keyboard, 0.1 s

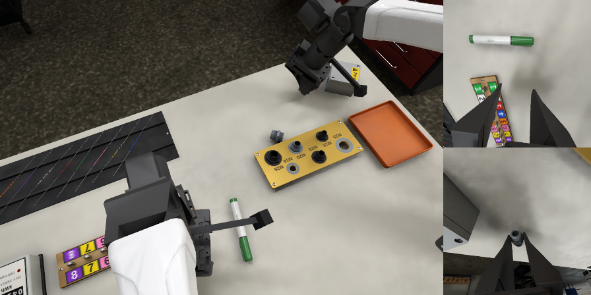R 218 584 491, -30 94 16, -49 -1 -87, 22. L -36 513 72, 1 100 1, 5 1 -100, 51. Camera 612, -2 88 47, 100 3 0

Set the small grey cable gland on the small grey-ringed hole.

R> r6 x10
